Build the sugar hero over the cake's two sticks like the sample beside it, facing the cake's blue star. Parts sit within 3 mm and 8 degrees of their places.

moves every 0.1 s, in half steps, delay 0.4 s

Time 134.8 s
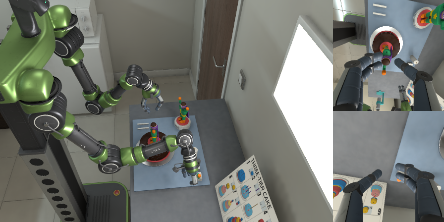C547 R530808436500600500467500595028t500477645i512523646m488523646e440766435 L479767517505600496597497524026t500522646i512479647m488479647e404776530

R515536519 L482476613504462496500
Rt500499500 L485492583504474498500
L490502546502486500500
L493502520502494500500
hold
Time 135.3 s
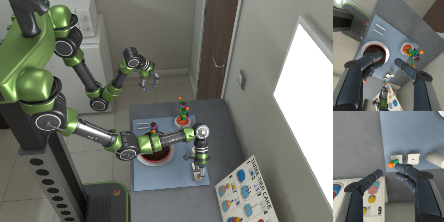C547 R540815447499600499490501599027t500478646i512522647m488522647e455754442 L476758547509600499580494559026t500522646i512479647m488479647e408775536

hold
L500500498
hold
hold
hold
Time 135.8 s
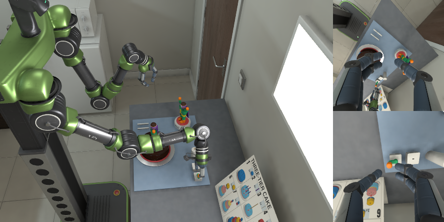C547 R540815448500600500490500600028t500477645i512522647m488522647e455754442 L474759553509600500576493564026t500522646i512479647m488479647e407775537

R496498498 L498498498
R496498496
hold
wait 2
R498522500500498498500
R500544502500496498500
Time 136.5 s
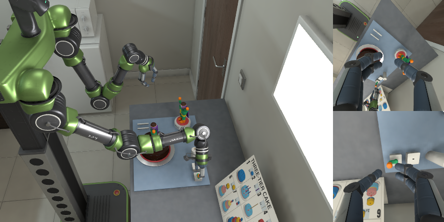C547 R540815447500600500490500600028t500477645i512522647m488522647e455755442 L475759553509600501576493564026t500522646i512479647m488479647e407775537

R498556502
R500548500
R498530500 L498500498
hold
hold
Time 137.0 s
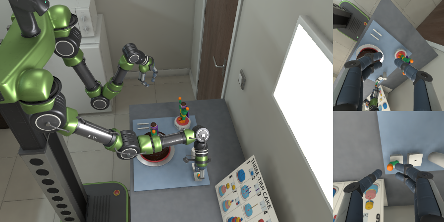C547 R540821448500600500489500599028t500477645i512522647m488522647e455754442 L475759553509600501576493564026t500522646i512479647m488479647e407775537

hold
Rt500504500i500495500m500495500
Rt500505500i500494500m500494500
Rt500505500i500494500m500494500
Rt500505500i500494500m500494500
Rt500505500i500494500m500494500
